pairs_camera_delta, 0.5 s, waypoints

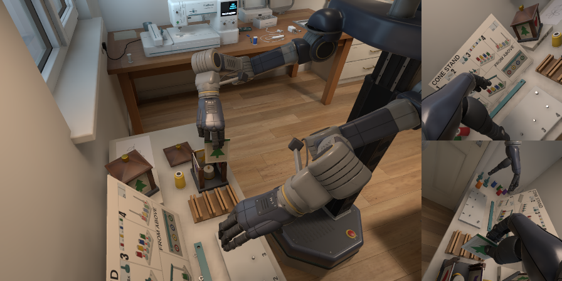R 18 8 737, 3 78 63, 8 62 -78, 0, tips 16 40 124, 24 53 125, 7 54 125, -10 42 56, -22 41 51. L 88 195 526, 2 75 66, 100 -4 1, 96, tips 15 12 123, 21 -106 124, 4 -106 125, -12 -107 122, -28 -104 102. Camera 728, -2 -75 -67

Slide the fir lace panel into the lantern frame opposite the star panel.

R: position x=-16 y=-1 z=+19 rotation rx=-0.5 ry=-10.8 rz=-10.0 thumb thumb_x=+2 thumb_y=+11 thumb_z=-4 index index_x=-2 index_y=-6 index_z=-3 middle middle_x=-1 middle_y=-5 middle_z=-3 ring ring_x=-1 ring_y=+0 ring_z=+1 little little_x=+0 little_y=+0 little_z=+0 | L: position x=+0 y=+0 z=+0
